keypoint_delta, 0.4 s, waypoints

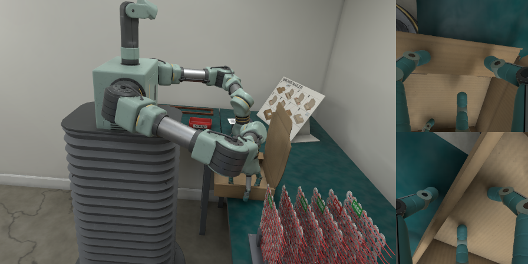R 222 643 925, 0 100 -3, 5 3 100, 77, tips 0 -46 147, 41 25 147, -39 23 146. L 240 586 1139, 16 98 9, 80 -18 58, 81, tips 0 44 147, 51 -28 147, -38 -22 147. Base. Camera 661, 3 41 91, 100 -7 0

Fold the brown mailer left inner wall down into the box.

R499510499502498512500501476t500500500i493489500m502501500 L503501507473495530532500496t500501500i489505500m500500500 B500500500
